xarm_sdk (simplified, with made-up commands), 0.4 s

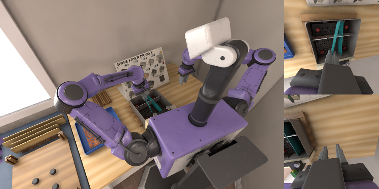R 419 -236 172, 1 0 -100, 17 -99 0, 28. L 391 61 164, -3 -27 -96, -7 -96 27, 2. Base. Camera -137 299 796, 64 -26 -72, -39 -92 -1
right.set_servo_cartesian([418.8, -236.2, 172.2, 179.9, -0.3, 9.7])
right.set_gripper_position(253)
left.set_servo_cartesian([390.9, 61.3, 164.3, 164.5, 0.4, -4.3])
left.set_gripper_position(18)
base.move(0.0, 0.0, 0.0)

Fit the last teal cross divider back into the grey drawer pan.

right.set_servo_cartesian([419.1, -235.0, 172.3, 179.9, -0.2, 9.8])
left.set_servo_cartesian([390.9, 61.8, 132.8, 164.1, 0.4, -4.3])
left.set_gripper_position(0)
